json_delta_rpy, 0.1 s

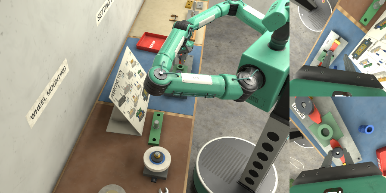R 560 11 993, 0 0 -100, 99 14 0, 36. L 459 205 1114, 0 -1 -100, 58 81 0, 40. Base. Camera -212 1231 2056, 47 -53 -71, -75 -67 0

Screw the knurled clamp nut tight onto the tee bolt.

{"right": {"grip": 0.46}}
